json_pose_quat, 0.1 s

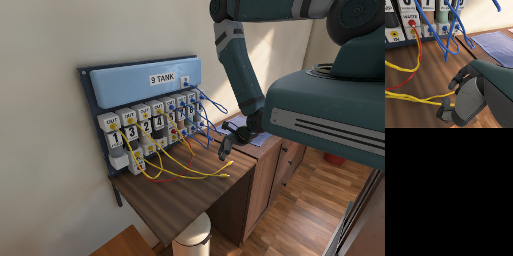R 363 -5 117, 23 45 -86, 64 -73 -22, 11, tips 17 28 106, 17 65 108, 6 43 74. Camera 13 476 550, 64 -62 -45, -70 -71 -2
{"arm": {"position": [0.363, -0.005, 0.117], "rotation": [0.184, -0.912, -0.315, -0.189], "gripper": 0.011, "thumb": [0.017, 0.028, 0.106], "index": [0.017, 0.065, 0.108], "middle": [0.006, 0.043, 0.074]}}

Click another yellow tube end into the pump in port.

{"arm": {"position": [0.340, -0.027, 0.063], "rotation": [0.127, -0.903, -0.373, -0.171], "index": [0.018, 0.065, 0.108], "middle": [0.006, 0.043, 0.075]}}
